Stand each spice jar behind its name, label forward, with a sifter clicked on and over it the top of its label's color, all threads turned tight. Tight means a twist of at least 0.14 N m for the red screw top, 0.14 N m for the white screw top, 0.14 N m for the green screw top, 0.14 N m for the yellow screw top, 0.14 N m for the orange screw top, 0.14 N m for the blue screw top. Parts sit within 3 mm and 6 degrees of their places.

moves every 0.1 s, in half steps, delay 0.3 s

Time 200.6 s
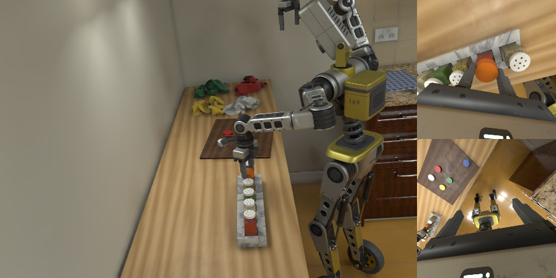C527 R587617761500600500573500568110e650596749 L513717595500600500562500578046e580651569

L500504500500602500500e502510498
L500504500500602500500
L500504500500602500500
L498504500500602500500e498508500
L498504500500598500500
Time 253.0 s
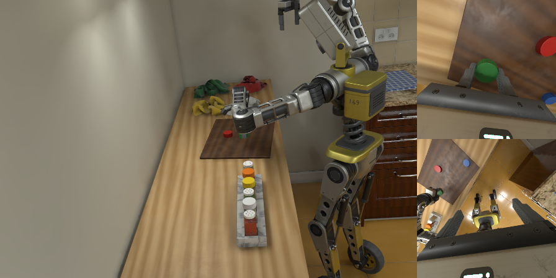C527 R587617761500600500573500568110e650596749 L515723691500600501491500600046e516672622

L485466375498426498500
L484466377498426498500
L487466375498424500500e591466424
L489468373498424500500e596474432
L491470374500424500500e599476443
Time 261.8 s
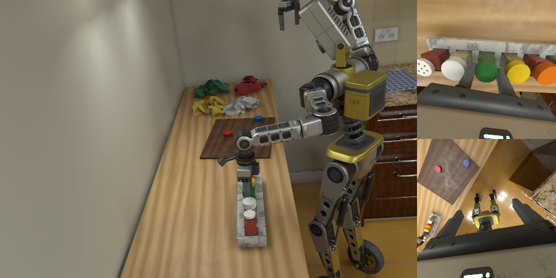C527 R588617761500600500573500568110e650596749 L511717562499600499535501594046e583656568

L502506500502616498500e500508500
L502506500500616498500
L502506500500616498500e498508500
L500506500500616498500
L500506500500616498500e498508500
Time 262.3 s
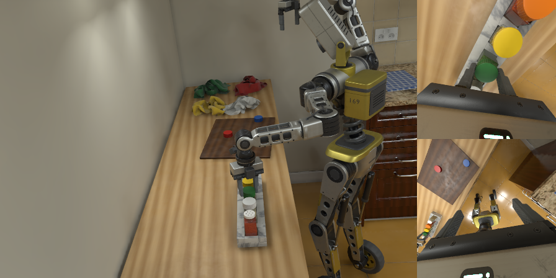C527 R588617761500600500573500568110e650595750 L511717562499600500599501514046e583658568

L500506500500612498500
L500506500500594498500
L500506500498572498500
L500504500498540498500e500506500
L500504500500514498500
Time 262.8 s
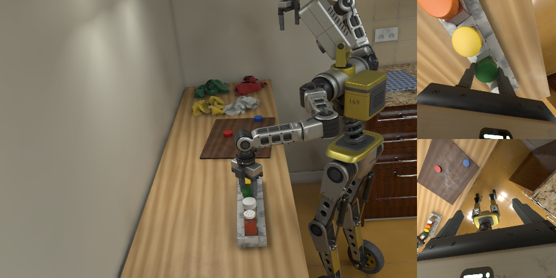C527 R588617761500600500573500568110e650596749 L511717562499600501560501420046e583659568

hold
hold
L500504500498500500510
L500502500498496500509
L500500500500472498500
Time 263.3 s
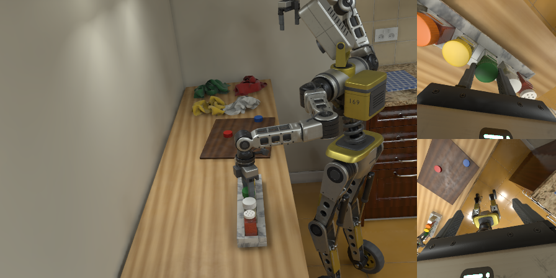C527 R588617761500600500573500568110e650596749 L511717562500600501530501404046e583659568

L500498500500444500500
L500500500500416500500
L500500500500396500500e500500500
L500500500500386500500
L500500500500384500500e500498500
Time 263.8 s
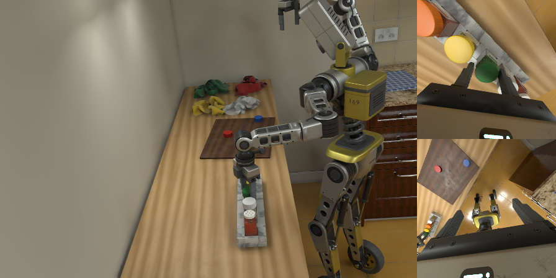C527 R587616761500600500573500568110e650596749 L511717562500600500549500413055e583659568

L500500500500384500500
L500500500500384500500e502498500
L500500500500384500500
L500500500500384502500e500496500
L500500500498384500500e502498500
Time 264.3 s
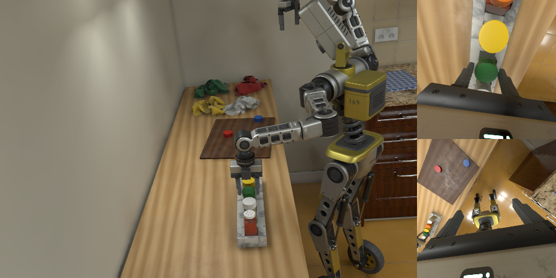C527 R587616761500600500573500568110e650596749 L511717562500600500600500497055e582657568

L500500500500388500500
L500500500500410500500
L500500500500434500500e500498500
L500500500500460500500
L500500500500478500460
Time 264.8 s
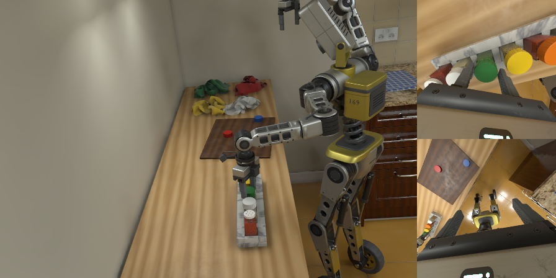C527 R587616761500600500573500568110e650596749 L511717562500600500550500587055e582656568

L500500500500490500460
L500500500500496500460
L500500500500500500490
L500500500500500500490
L500500500500500500490
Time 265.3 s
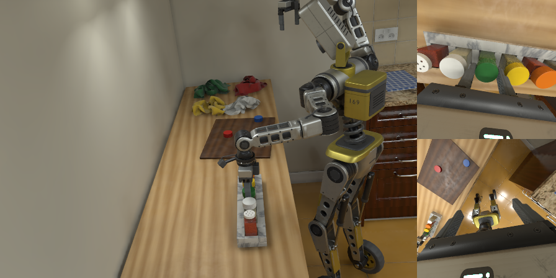C527 R587617761500600500573500568110e650596749 L511717562500600500516500599046e582656568

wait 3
L500502500500526500500
L500504500500556500500
L500504500500580500500e500508500
Re498502500 L500504500500594500500
L500504500500600500500e504512499
L500506500500600500500
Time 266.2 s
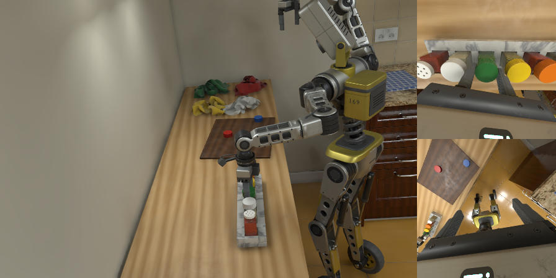C527 R588616761500600500573500568110e650596749 L511717562500600500535500594046e582656568

L500504500500600500500
L500504502500600500500e500506500
L500506502500600500500
L500506502502598500500
L500506500502584500500e498506500
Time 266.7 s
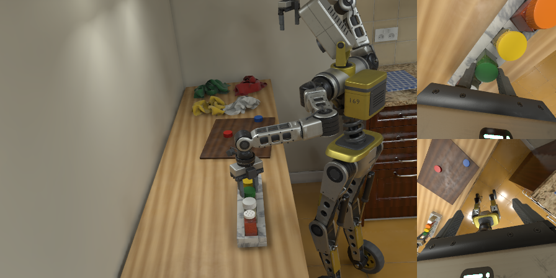C527 R588617761500600500573500568110e651595750 L511717562500600500595500530046e582657568

L500504502502564500500
L500504502502546500500
L500504502502534500500
L500504502500526500500
L500504502502522500500
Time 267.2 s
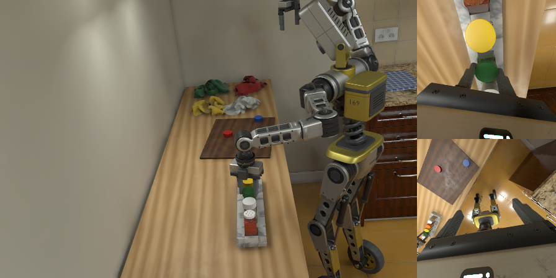C527 R588617761500600500573500568110e650597749 L511717562500600500588500453046e583658568

L500504502502520500500
L500504502502520500500
L499504504502520500500e500512498
Re504494503 L499504504502520500500
L499504504502520500500
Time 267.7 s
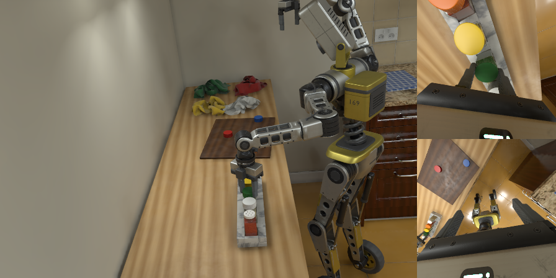C527 R588617761500600500573500568110e650597749 L511717562500600500574500433046e583658568

L499504504502520500500
R498500500 L500500500500500500500
hold
hold
hold
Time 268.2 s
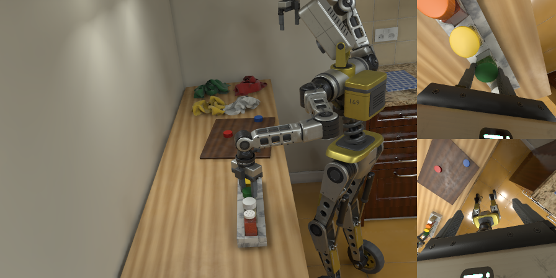C527 R587617761500600500573500568110e650596749 L511717562500600500565500424046e583660568

hold
L498500500500500500510
hold
hold
L502482502500498500500
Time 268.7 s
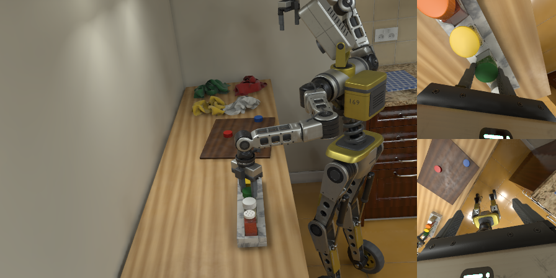C527 R587617761500600500573500568110e650596750 L511717562500600500566500425047e583659568

L501458506500496500509
L499454524500490500500
L496464544500484500500e494490501
L494480572500474500500e490498501
L491494598500462500500e482498502
